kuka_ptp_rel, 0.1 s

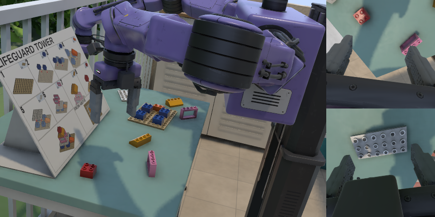R joints 100 27 45 51 -33 -78 21, 647 -309 46, 0 0 -100, 24 -97 0, 94. L joints 122 67 61 130 -50 -99 -136, 389 230 162, 0 0 -100, -71 -70 1, 86. Torso joints 690. Base. Camera 233 955 515, 5 -91 -40, -98 -12 14

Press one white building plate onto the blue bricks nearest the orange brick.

R: PTP_REL {A1 -0.66, A2 -0.36, A3 -0.08, A4 -0.58, A5 0.00, A6 0.48, A7 -0.33}
L: PTP_REL {A1 0.03, A2 0.07, A3 0.00, A4 0.07, A5 -0.01, A6 -0.02, A7 0.02}
